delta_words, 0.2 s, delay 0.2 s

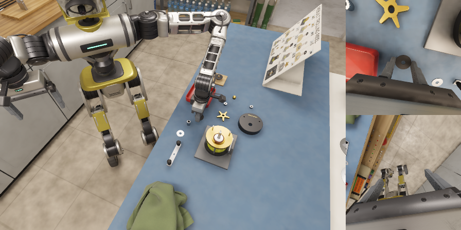R -409 484 397, 0 100 0, -93 0 -36, 110. L 108 781 591, 0 100 0, -41 0 -91, 41. Base. Camera 793, -2 79 61, 100 2 0

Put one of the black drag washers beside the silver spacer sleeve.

R right 0 L right 0 tipaway 0 open 13 B500500500
